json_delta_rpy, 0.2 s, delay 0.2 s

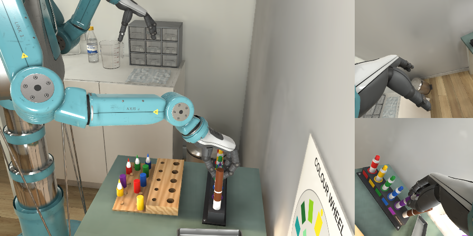R 478 -463 119, 5 -1 -100, 98 -21 5, 9, tips 14 36 124, 24 60 125, 6 60 125. L 404 71 340, 0 0 -100, -100 0 0, 96, tips 15 12 123, 21 -106 124, 4 -106 125. Base. Camera 135 -1096 630, 30 84 -45, 94 -33 2

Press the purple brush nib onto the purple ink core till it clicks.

{"right": {"position": {"x": -1.6, "y": 0.7, "z": -8.6}, "grip": 0.00}}
